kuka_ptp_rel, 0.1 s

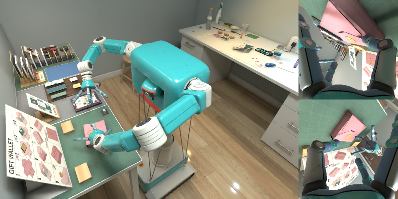R joints 31 79 -34 127 98 -46 -26, 396 -219 139, 25 69 -68, 23 64 73, 50, tips 0 -32 123, 96 0 108, 0 32 123, -96 0 109. L joints 94 34 -117 88 30 21 44, 468 -34 74, 0 -85 -53, 22 52 -83, 79, tips 0 45 123, 94 0 111, 0 -47 123, -96 0 109. Torso joints 421. Base. Camera 587 664 881, -43 -62 -66, -82 57 0

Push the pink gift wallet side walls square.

L: PTP_REL {A1 0.63, A2 0.31, A3 -0.11, A4 0.42, A5 0.06, A6 0.06, A7 0.36}
L: GRIP(83.2)
